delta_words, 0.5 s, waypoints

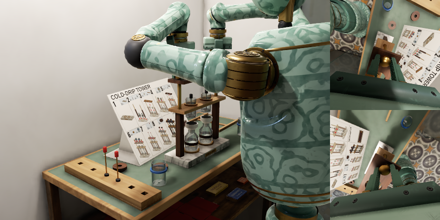R 212 216 1403, 0 100 0, 100 0 1, 27. L 47 216 1215, 1 100 1, -83 0 56, 27. Base. Camera 564, 0 27 96, 100 2 0

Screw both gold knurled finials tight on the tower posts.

R right 1 away 1 cw 31 close 27 L right 1 down 2 near 1 cw 31 tipleft 1 close 10 B500500500
